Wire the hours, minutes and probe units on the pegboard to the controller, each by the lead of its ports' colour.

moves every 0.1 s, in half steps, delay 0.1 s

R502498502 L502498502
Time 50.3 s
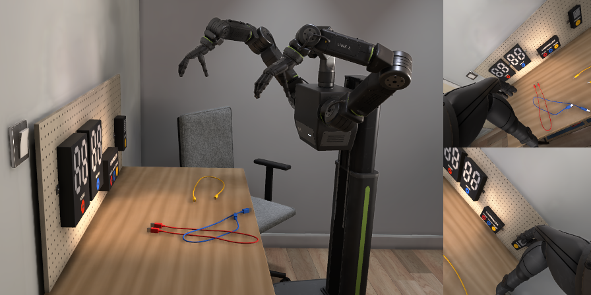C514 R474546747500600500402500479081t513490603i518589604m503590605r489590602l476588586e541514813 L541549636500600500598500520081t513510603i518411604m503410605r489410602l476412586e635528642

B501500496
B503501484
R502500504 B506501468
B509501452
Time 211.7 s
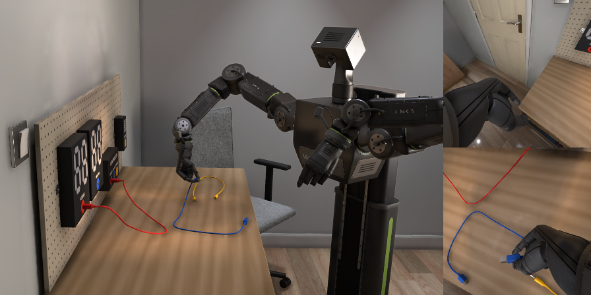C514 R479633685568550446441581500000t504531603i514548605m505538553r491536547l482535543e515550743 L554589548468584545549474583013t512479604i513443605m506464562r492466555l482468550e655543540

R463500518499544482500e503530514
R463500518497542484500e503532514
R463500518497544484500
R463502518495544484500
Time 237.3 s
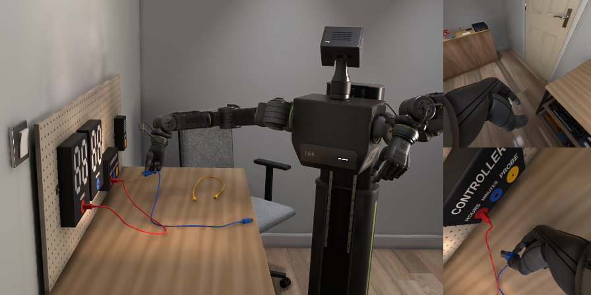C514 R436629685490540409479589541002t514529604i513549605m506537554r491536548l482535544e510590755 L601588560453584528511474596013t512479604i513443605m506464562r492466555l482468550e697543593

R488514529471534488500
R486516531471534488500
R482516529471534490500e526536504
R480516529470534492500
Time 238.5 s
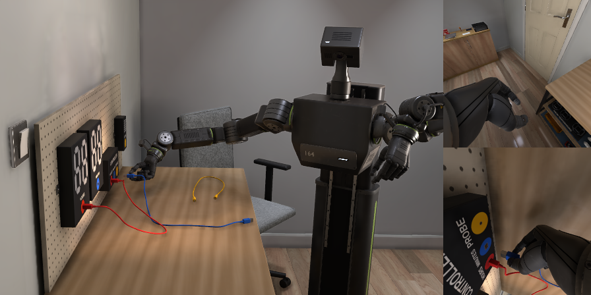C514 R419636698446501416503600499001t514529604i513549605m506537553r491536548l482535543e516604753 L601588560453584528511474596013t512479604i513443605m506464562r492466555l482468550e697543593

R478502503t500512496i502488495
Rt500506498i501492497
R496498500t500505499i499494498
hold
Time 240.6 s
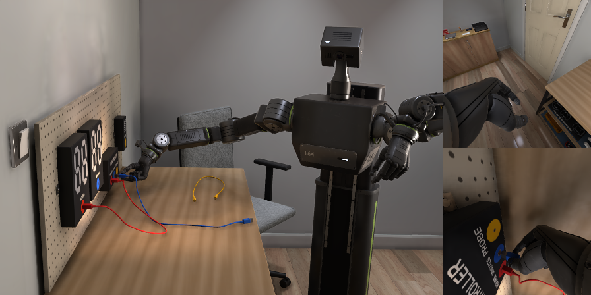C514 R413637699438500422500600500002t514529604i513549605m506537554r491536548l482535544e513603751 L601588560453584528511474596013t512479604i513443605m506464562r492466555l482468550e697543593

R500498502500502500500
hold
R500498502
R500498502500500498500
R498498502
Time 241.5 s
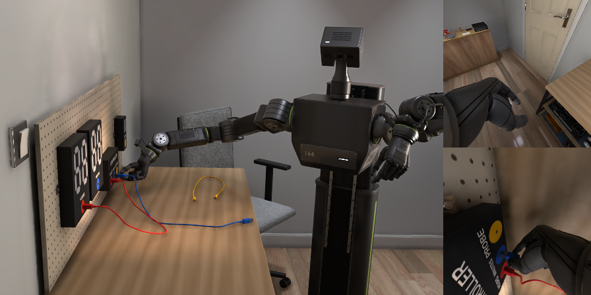C514 R412636699437501422501600500002t514529604i513549605m506537554r491536548l482535544e512603751 L601588560453584528511474596013t512479604i513443605m506464562r492466555l482468550e697543593

R496498500
R496498500
R496498500t502507497i501492497
Rt503509497i502490497m500500499r500500499
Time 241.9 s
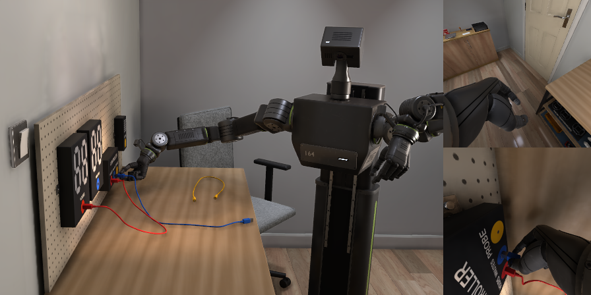C514 R411636699437501422501600500002t513529604i513549605m506537554r491536548l482535544e511602751 L601588560453584528511474596013t512479604i513443605m506464562r492466555l482468550e697543593

Rt503511496i502489496l500500499
Rt503512496i502488495
Rt503514495i502486494
hold
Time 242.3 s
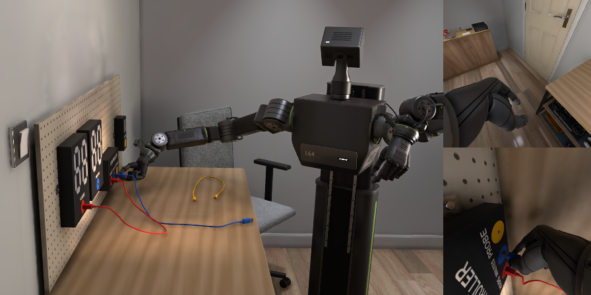C514 R411636699437501422501600500001t513529604i513549605m506537553r491536547l481535543e511602750 L601588560453584528511474596013t512479604i513443605m506464562r492466555l482468550e697543593

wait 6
R502498500
R504498500
R506498500e508508500
R508498502t503512496i502489496
R508498502t502507498i501493498
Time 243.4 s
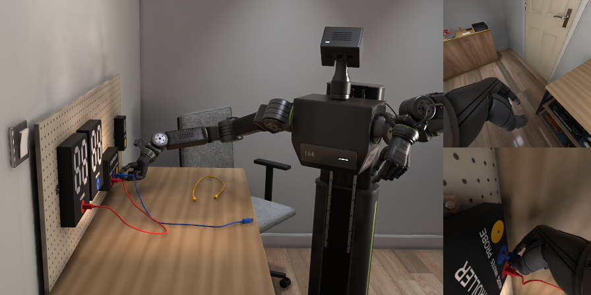C514 R411636699437501422501600500001t514529604i513549605m506537553r491536547l481535543e511603751 L601588560453584528511474596013t512479604i513443605m506464562r492466555l482468550e697543593

R508498500t502505499i501495499
hold
R504500500i501494498m500500501l501500501
Rt500507498i501493498
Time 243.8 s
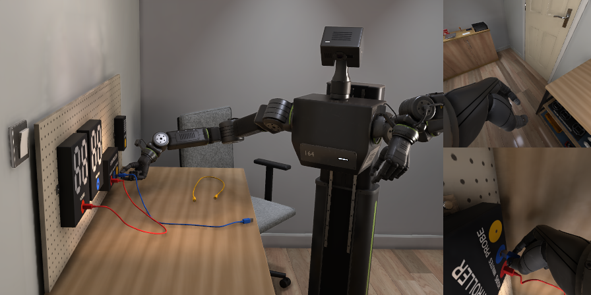C514 R412636699437501422501600500002t515529604i513549605m506537553r491536547l481535543e512603751 L601588560453584528511474596013t512479604i513443605m506464562r492466555l482468550e697543593

hold
hold
hold
R502498500500500504500
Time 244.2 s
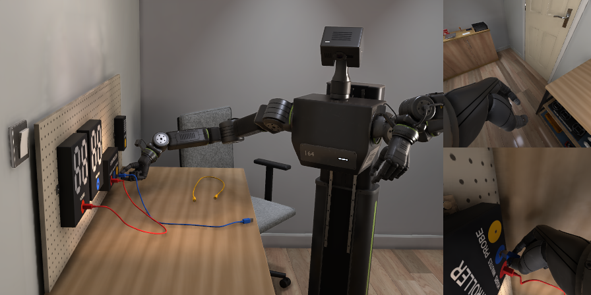C514 R412636699437501422501600500002t515529604i513549605m506537554r491536547l482535544e512604751 L601588560453584528511474596013t512479604i513443605m506464562r492466555l482468550e697543593

R502500498502500508500
R502500496501498510500
R502502496501498510500
R502500498502498508500
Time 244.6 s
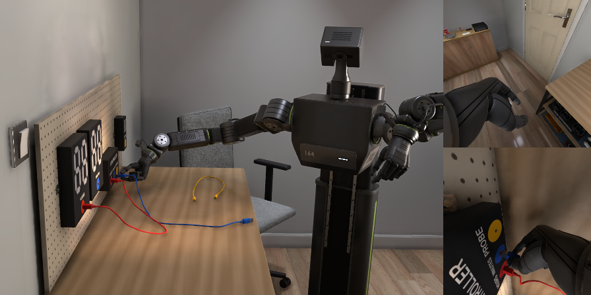C514 R412637699438499422497600501002t515529604i513549605m506537554r491536547l482535544e513604751 L601588560453584528511474596013t512479604i513443605m506464562r492466555l482468550e697543593

R502500498502500508500
hold
hold
hold
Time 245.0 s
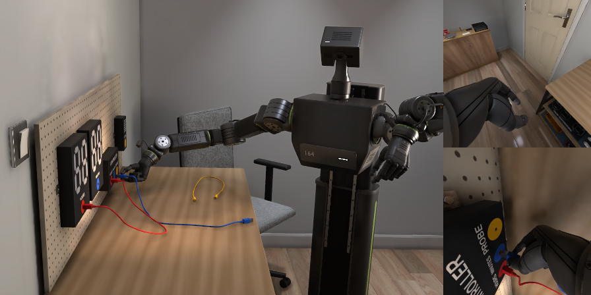C514 R412637699438497422493600502002t515529604i513549605m506537554r491536547l482535544e514606751 L601588560453584528511474596013t512479604i513443605m506464562r492466555l482468550e697543593

hold
hold
hold
Rt499506498i501492497r500500501
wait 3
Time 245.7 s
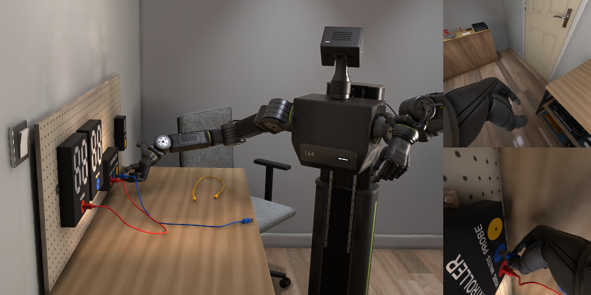C514 R412637699438497422492600502002t514529604i513549605m506537554r491536548l482535544e514606751 L601588560453584528511474596013t512479604i513443605m506464562r492466555l482468550e697543593

R500498502
R500498502500498502500
R498498502
hold
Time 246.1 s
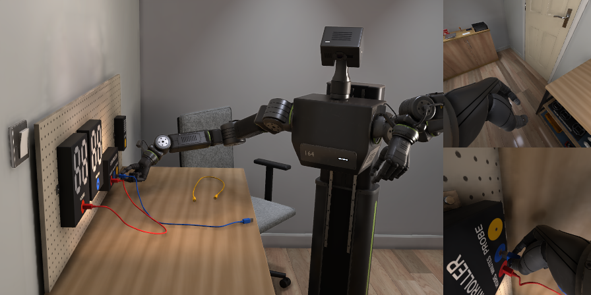C514 R412637699438496421492600502002t514528604i513549605m506537554r492536548l482535544e514606751 L601588560453584528511474596013t512479604i513443605m506464562r492466555l482468550e697543593

R498498502500500502500
R498498502
R496498502t501508498i501494498
R496498502
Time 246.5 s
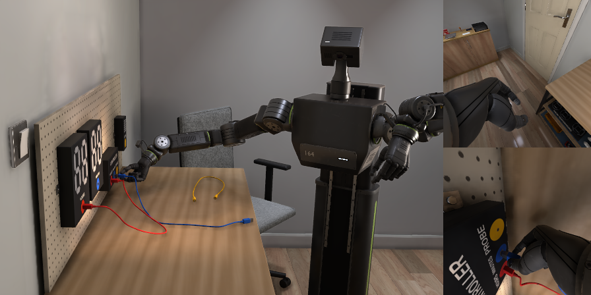C514 R412637699439496421491600501002t514528604i513549605m506537554r492536548l482535544e513606750 L601588560453584528511474596013t512479604i513443605m506464562r492466555l482468550e697543593

R496498500
R496498500
R496498500
R496498500t502508497i501491497r500500499
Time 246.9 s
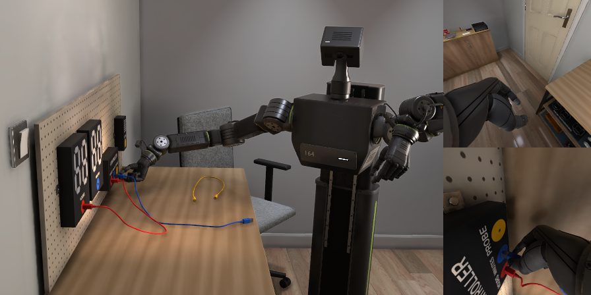C514 R411637699439496421491600501002t513529604i513549605m506537554r492536548l482535544e513606750 L601588560453584528511474596013t512479604i513443605m506464562r492466555l482468550e697543593

R496498500t503510497i502489497m500500499l500500499
Rt503512496i502488496
Rt503513496i503486495
Rt503515495i503485494
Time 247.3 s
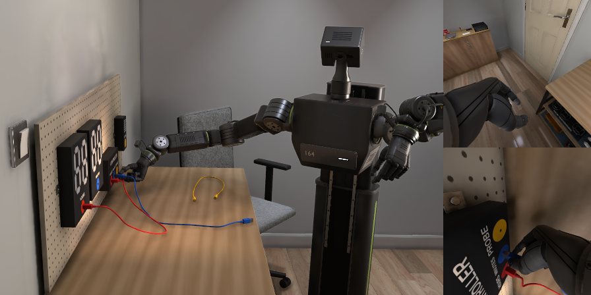C514 R410637699439496421491600502001t513529604i513549605m506537553r492536548l482535543e512606750 L601588560453584528511474596013t512479604i513443605m506464562r492466555l482468550e697543593

Ri503484494
Ri502484493
hold
hold
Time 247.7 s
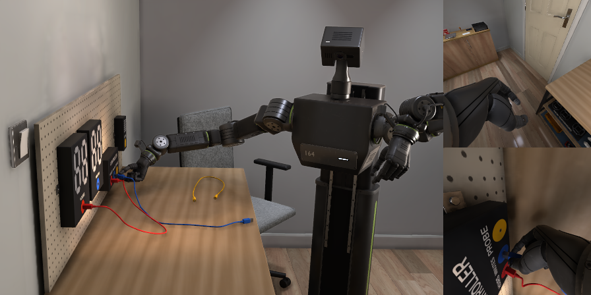C514 R410637699439496421491600502000t513530604i516549606m506537553r492536547l482535543e512606750 L601588560453584528511474596013t512479604i513443605m506464562r492466555l482468550e697543593

hold
Rt505515495i499484493
hold
Rt507515494
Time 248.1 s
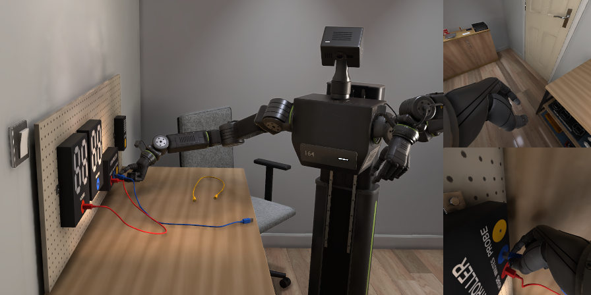C514 R410637699439496421491600502000t512530604i515549605m506537553r492536547l482535543e512606750 L601588560453584528511474596013t512479604i513443605m506464562r492466555l482468550e697543593

Rt506516494i503486494
hold
Rt502513495i502488495r500500499
Ri502487495
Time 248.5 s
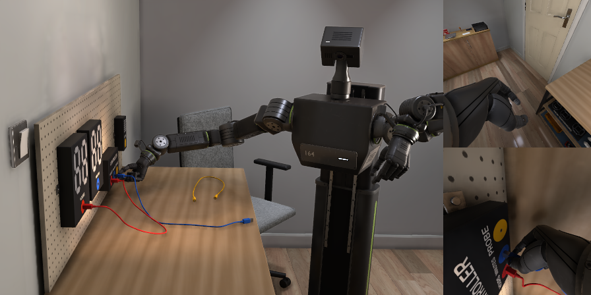C514 R410637699439496421491600502001t516530604i513548605m506537553r492536547l482535543e512606749 L601588560453584528511474596013t512479604i513443605m506464562r492466555l482468550e697543593

Rt500515494i502485494
R502498500
R504498500
R506498500
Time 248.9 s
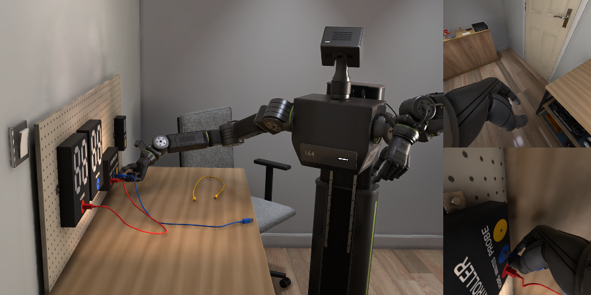C514 R410637699439496421491600501001t516530604i513549605m506537553r492536547l482535543e512606750 L601588560453584528511474596013t512479604i513443605m506464562r492466555l482468550e697543593

R508500500t500510497i502490497
R510498503t499505498i501494498
Ri501493498r500500501
R506498500l500500501
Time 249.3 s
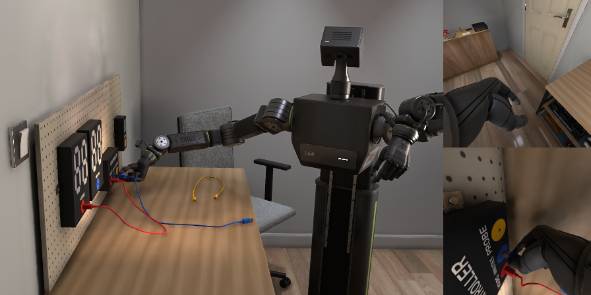C514 R411637699439496421491600501001t516530604i513549605m506537553r492536547l482535543e513606750 L601588560453584528511474596013t512479604i513443605m506464562r492466555l482468550e697543593

Rm500500501
hold
hold
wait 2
R502498500500500498500t499507499
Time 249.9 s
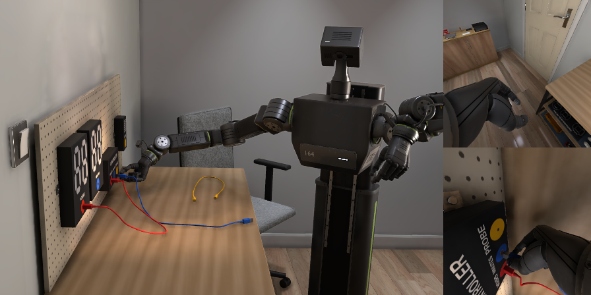C514 R412637699439496421491600501002t516529604i513549605m506537554r492536548l481535544e514606750 L601588560453584528511474596013t512479604i513443605m506464562r492466555l482468550e697543593

R500500500500502496500
R500500498500502494500
hold
R500498498500500496500
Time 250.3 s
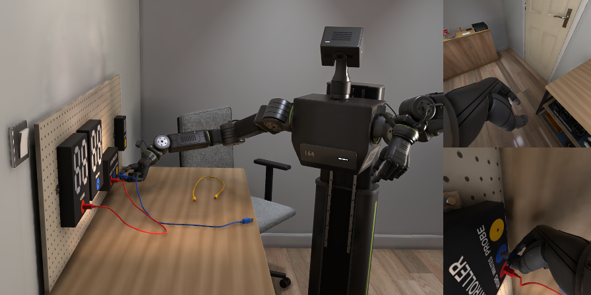C514 R411637699438497422493600502002t515529605i513549605m506537554r492536548l481535544e513605750 L601588560453584528511474596013t512479604i513443605m506464562r492466555l482468550e697543593

R500498500500500496500
hold
hold
hold
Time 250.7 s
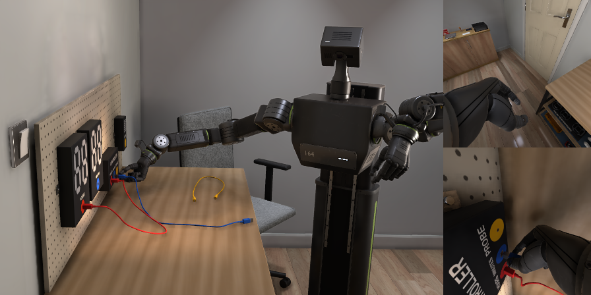C514 R411637698438499422495600502002t515529605i513549605m506537554r492536548l481535544e512604750 L601588560453584528511474596013t512479604i513443605m506464562r492466555l482468550e697543593

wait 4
R512498501506498500500t498507498
R522496501512492499500
R530494502522486499500
R530492504530478498500
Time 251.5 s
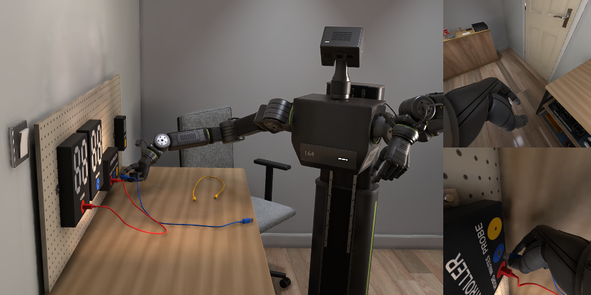C514 R413637699440502420496600506002t513529605i513549605m506537554r492536548l481535544e513603751 L601588560453584528511474596013t512479604i513443605m506464562r492466555l482468550e697543593

R526492504536474500500t501507498
R524492501538472500500
R524494501540474502500
R524494501540474504500
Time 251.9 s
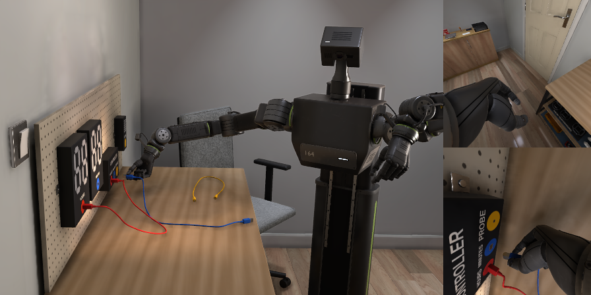C514 R418637699452520414493596526002t513529605i513549605m506537554r492536548l481535544e512597754 L601588560453584528511474596013t512479604i513443605m506464562r492466555l482468550e697543593

R524494501540474506500
R522494501538474508500e496478504
R522494501538474508500
R522494501537474510500
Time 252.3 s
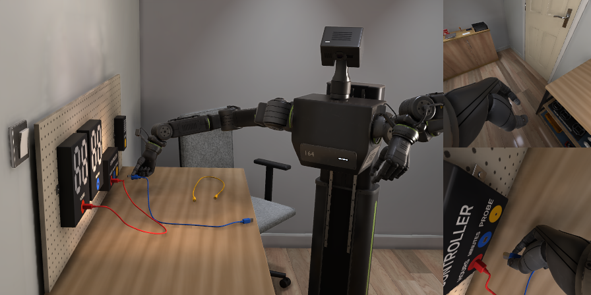C514 R422636699464539415484587546002t513529605i513549605m506537554r492536548l481535544e511591755 L601588560453584528511474596013t512479604i513443605m506464562r492466555l482468550e697543593

R522494501537474512500
R522496499537474514500
R522498499535472516500
R524498499535472518500
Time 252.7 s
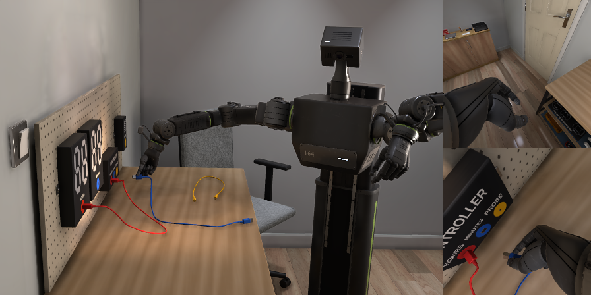C514 R426636699473553420471575560002t513529605i513549605m506537554r492536548l481535544e511587756 L601588560453584528511474596013t512479604i513443605m506464562r492466555l482468550e697543593

R524498501533474520500
R524498499533474520500e511490509
R524500499533474522500e513494509
R524502499533474524500e515498509
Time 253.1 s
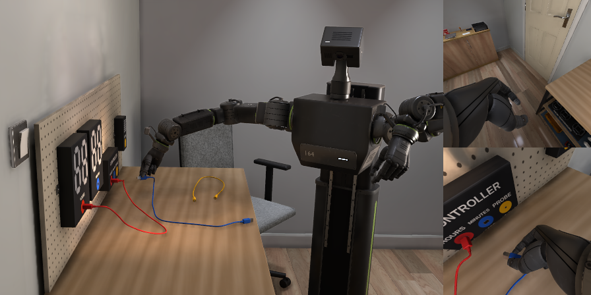C514 R430637700478566428453557567002t513529605i513549605m506537554r492536548l481535544e513584757 L601588560453584528511474596013t512479604i513443605m506464562r492466555l482468550e697543593

R526504500530474526500e521494513
R526504500528474526500e519494511
R528506500528474528500e523494513
R528508500526476528500e525500514
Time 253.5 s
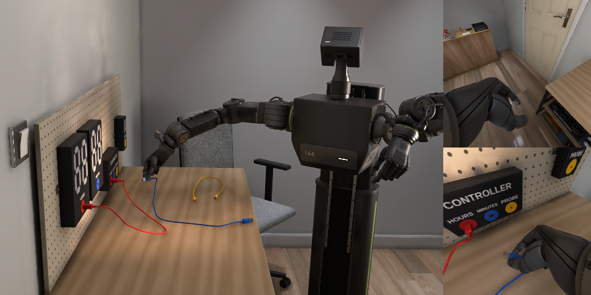C514 R434638700478577440433533567002t513529605i513549605m506537554r492536548l481535544e516584759 L601588560453584528511474596013t512479604i513443605m506464562r492466555l482468550e697543593

R530512500524476530500e529506514
R530516502522476529500t501509497i501491497e533512514
R536528502520478527500t501507498i501493498
R540542504517482523500
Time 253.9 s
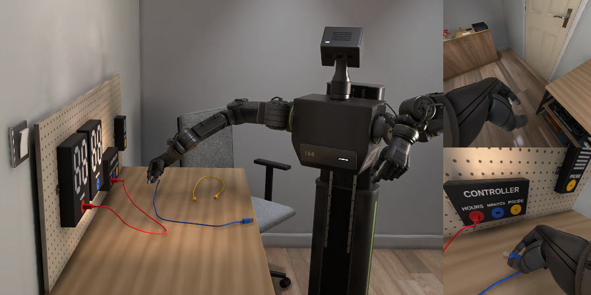C514 R439640700472581448420510559001t514529605i513549605m506537554r492536548l481535544e520584761 L601588559453584528511474596013t512479604i513443605m506464562r492466555l482468550e697543593

R536552502509488515500
R528556502
R518550501
R510540501
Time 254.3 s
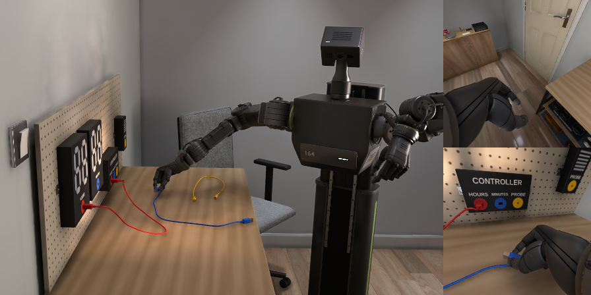C514 R444648701468581451416500554002t514529605i513550606m506537554r492536548l481535544e526589763 L601588560453584528511474596013t512479604i513443605m506464562r492466555l482468550e697543593

R504528500500500500500
R504518502
R502510502
R502506502
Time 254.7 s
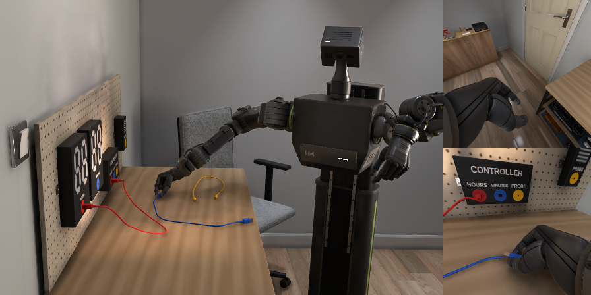C514 R445654701468581451416500554002t514529605i513549606m506537554r492536548l481535544e526593762 L601588560453584528511474596013t512479604i513443605m506464562r492466555l482468550e697543593

hold
hold
hold
hold
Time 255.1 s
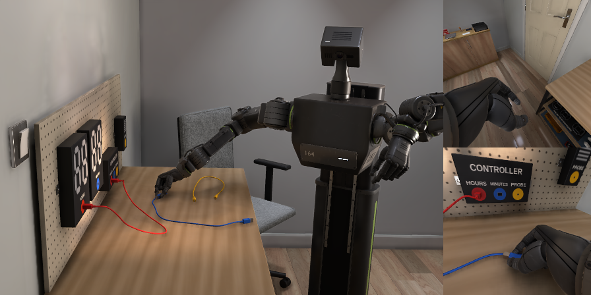C514 R445655701468581451416500554002t514529605i513549606m506537554r492536548l481535544e526593762 L601588560453584528511474596013t512479604i513443605m506464562r492466555l482468550e697543593

hold
Rt500503499i500496499
Rt500499500i500499500
Ri500501500
Rt500499500i500502500
